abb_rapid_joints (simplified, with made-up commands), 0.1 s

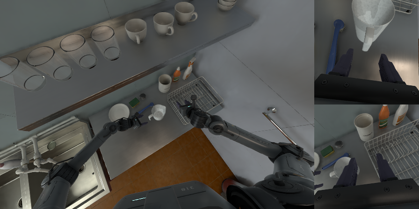R joints 3 57 -41 131 -6 -61 -113, 443 -219 1201, 72 6 -70, 9 -100 0, 45. L joints 20 35 -57 86 -34 -15 -152, 426 64 999, 25 -61 -76, -92 -38 0, 60. Torso joints 742. Base. Head -10 69. Camera 215 -10 1849, 36 -6 -93, -18 -98 0
T_ROB_R: MoveAbsJ [3.4,56.8,-41.1,130.8,-5.7,-61.3,-112.7], v10, fine, tool0;
T_ROB_R: g_MoveTo 45.4;
T_ROB_L: MoveAbsJ [20.2,34.7,-57.2,86.2,-34.0,-14.8,-151.8], v10, fine, tool0;
T_ROB_L: g_MoveTo 60.0;
Set_torso [741.8];
Set_base [0.0,0.0,0.0];
Set_head [-10.1,68.8];

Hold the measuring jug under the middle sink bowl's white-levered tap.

T_ROB_R: MoveAbsJ [3.4,56.9,-41.0,130.8,-5.9,-61.2,-112.6], v10, fine, tool0;
T_ROB_L: MoveAbsJ [20.4,33.7,-57.6,85.0,-33.6,-14.8,-152.2], v50, fine, tool0;
T_ROB_L: g_MoveTo 45.0;
Set_base [-0.1,-0.2,0.0];
